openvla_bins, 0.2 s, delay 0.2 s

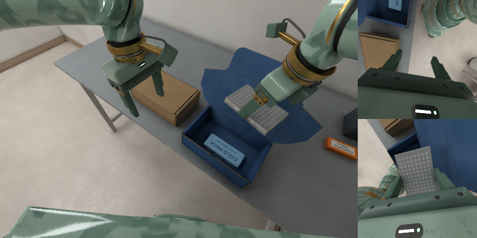R 187 -37 378, -14 38 91, 81 -49 33, 81. L -77 -45 390, 11 64 76, -64 63 -44, 76. Base. Camera 543, 0 -56 -83

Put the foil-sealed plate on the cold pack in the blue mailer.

120 154 161 129 118 112 180 128 128 128 128 128 128 175 128 128 128
